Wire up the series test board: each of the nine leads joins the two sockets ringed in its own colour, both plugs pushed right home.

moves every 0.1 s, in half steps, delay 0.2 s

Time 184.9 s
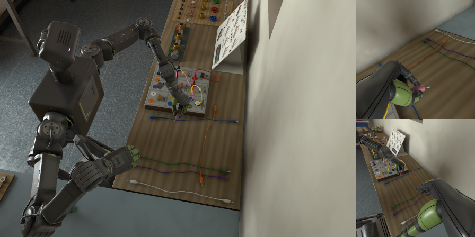C554 R453717367475586544587500550096t515488623i521606624m504606625r487607622l472604602e396730315 L506781463485594469412501547002t515466625i516442626m507455564r490458557l478459552e461729559

L517416560521522484500t502487496i502513496
L522430576523522483500t501489496i501511496m500500499
L523444585522522482500t501490497i501509497r500500499e467482526
L524454591520522480500e462488529
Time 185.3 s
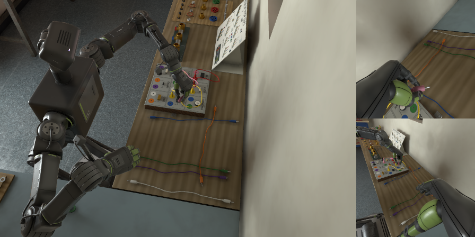C554 R453717367475586544587500550096t515488623i521606624m504606625r487607622l472604602e396730315 L510762474493599488421501561002t515466625i516442626m507455563r490457556l478459551e458720561

L526462597520522480500
L526470597519520481500
L527476599517520478500
L525484600517522478500
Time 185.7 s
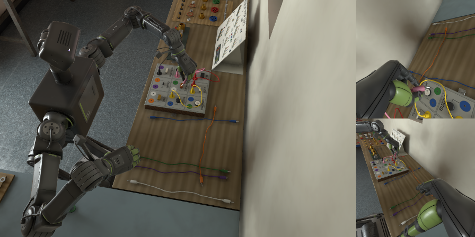C554 R453716367475586544587500550096t515488623i521606624m504606625r487607622l472604602e396730315 L516752495507600504432502573002t515466625i516442626m507455563r490457556l478459551e450718567

L525492603517522478500
L526500602516522476500
L525512600515522474500
L523528597515522474500
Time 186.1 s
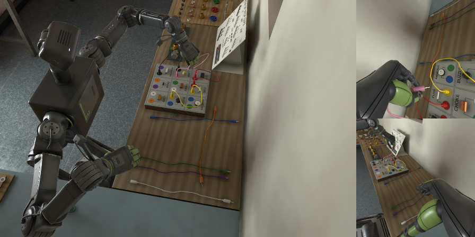C554 R453716367475586544587500550096t515488623i521606624m504606625r487607622l472604602e396730315 L523750521527595514447503585002t515466625i516442626m507455563r490457556l478459551e438722574

L522546590512522474500
L521560582512522474500
L515574569510520475500
L511580555507520474500
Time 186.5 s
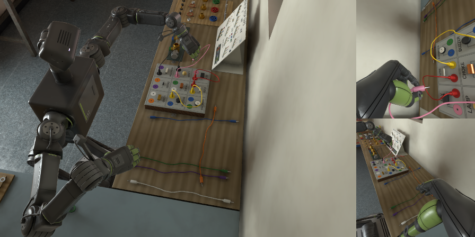C554 R453716368475586544587500550096t515488623i521606624m504606625r487607622l472604602e396730315 L528757539545588516460504592002t515466625i516442626m507455563r490457556l478459551e431725577

L508578542507520477500
L505574530506518480500
L501562521504514481500
L500552514504512483500
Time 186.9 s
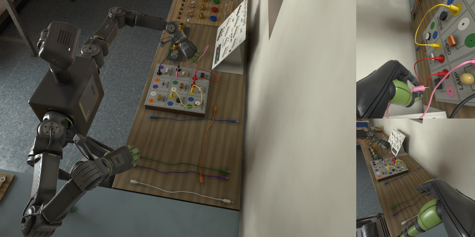C554 R453716368475587544587500550096t515488623i521606624m504606625r487607622l472604602e396730315 L532776550563576512476505597002t515466625i516442626m507455563r490457556l478459551e425728579

L499540510502508489500
L500528507502506492500
L499514503501504494500
hold
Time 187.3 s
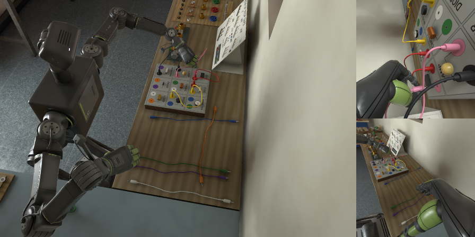C554 R453716368475587544587500550096t515488623i521606624m504606625r487607622l472604602e396730315 L532785553570570510482505598002t515466625i516442626m507455563r490457556l478459551e425728579

hold
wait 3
L498496494
hold
hold
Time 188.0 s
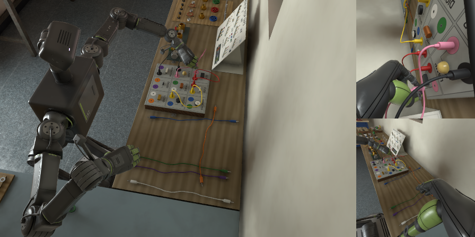C554 R453716368475587544587500550096t515488623i521606624m504606625r487607622l472604602e396730315 L532787553572569509483504598002t515466625i516442626m507455563r490457556l478459551e426729579

hold
L498504501499500498500t501490497m500500501r500500501l501500501
L500512500497500492500t501491498i501508498
L501518502498500489500m500500502r500501501
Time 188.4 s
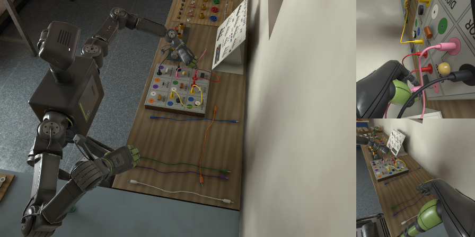C554 R453716368475587544587500550096t515488623i521606624m504606625r487607622l472604602e396730315 L532786553572569509483504598002t515466625i516442626m507455563r490457556l478459551e426729579

L501514502497500492500i501508498r500501501l500500501
L502504499498500494500
L497508499r500500501
L494510499500500500500m499501501l501501501
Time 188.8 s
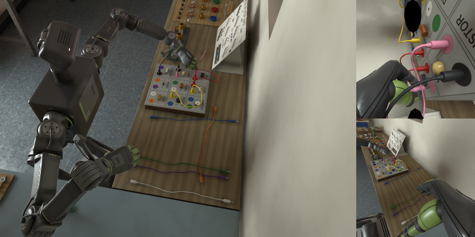C554 R453716368475587544587500550096t515488623i521606624m504606625r487607622l472604602e396730315 L533790553575565508483507598003t515466625i516442626m507455565r490458557l479459552e426729578

L497506499
L500502500
L500502500
L498502501
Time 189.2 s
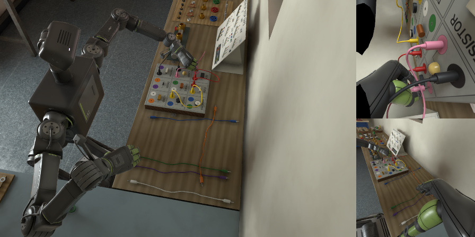C554 R453716368475587544587500550096t515488623i521606624m504606625r487607622l472604602e396730315 L533792553576565508483507598002t515466625i516441626m506456566r490458558l479460553e427730578

L497502502
L497502502
L496502500t502490497i502510497
Lt502489497i502511497m500500499l500499500
